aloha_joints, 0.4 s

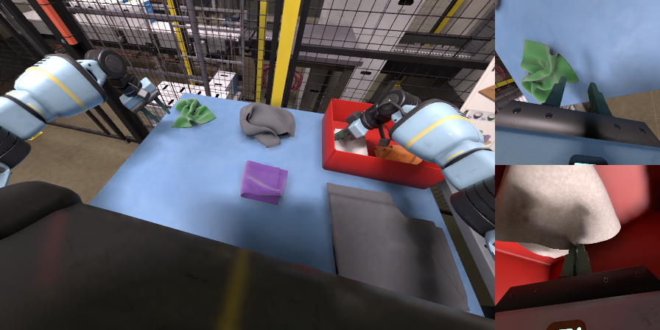R joints 101 22 -75 41 -86 65 -48, 723 -205 41, 24 39 -89, -87 49 -2, 4. L joints 99 59 -69 69 89 -76 -121, 611 470 97, 25 -20 -95, -75 58 -32, 42. Torso joints 407. Base. Head 14 54. Camera 184 18 502, 56 14 -81, 25 -97 0
[1.723, 1.038, -1.203, 1.208, 1.560, -1.326, -2.110, 0.39, 1.767, 0.387, -1.311, 0.711, -1.509, 1.132, -0.845, 0.03, 0.407, 0.000, 0.000, 0.000, 0.251, 0.951]

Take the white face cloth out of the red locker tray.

[1.723, 1.038, -1.203, 1.209, 1.559, -1.326, -2.109, 0.39, 1.810, 0.483, -1.320, 0.902, -1.544, 1.142, -0.753, 0.01, 0.407, 0.000, 0.000, 0.000, 0.251, 0.951]
